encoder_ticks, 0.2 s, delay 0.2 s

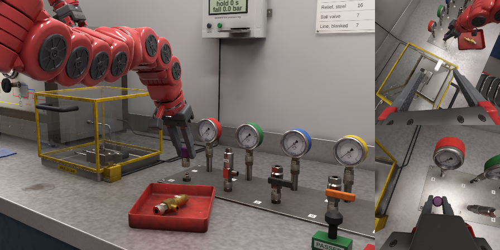R joints 24 20 -21 7 -22 -23 6, 795 -87 78, 47 5 -88, 12 -99 1, 22. L joints 55 29 -32 10 15 -36 137, 711 146 306, 26 -35 -90, -84 -54 -4, 80. Torso joints 768. Camera 25 -669 332, 79 59 -19, 60 -80 0
2319,2281,1806,2133,1795,1786,2111,22,2679,2376,1686,2160,2224,1638,3612,80,768

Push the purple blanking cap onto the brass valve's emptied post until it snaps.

2317,2284,1813,2125,1809,1797,2117,0,2679,2376,1686,2160,2224,1638,3612,80,768
